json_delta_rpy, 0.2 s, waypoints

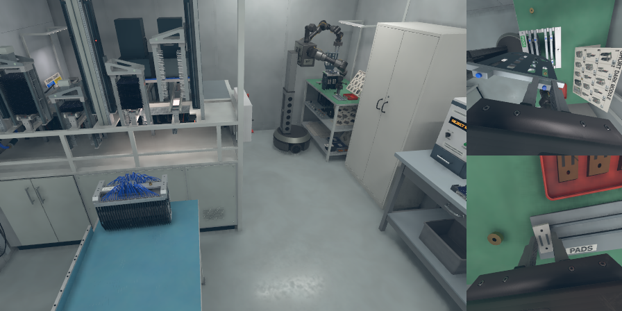R 491 -238 34, 0 0 -100, 8 -100 0, 28. L 507 50 525, 0 0 -100, 95 -31 0, 23. Base. Camera -1268 -3736 1252, 8 86 -51, 99 -10 -1

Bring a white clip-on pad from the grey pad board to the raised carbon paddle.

{"right": {"position": {"x": -0.5, "y": 0.3, "z": 27.6}, "rotation": {"roll": 0.4, "pitch": -0.5, "yaw": 0.2}, "grip": 0.00}, "left": {"position": {"x": -0.6, "y": -0.1, "z": 0.8}, "rotation": {"roll": 0.1, "pitch": 0.2, "yaw": 0.0}, "grip": 0.00}, "base": {"forward": 0.1, "left": 0.0, "turn_left": 0.0}}
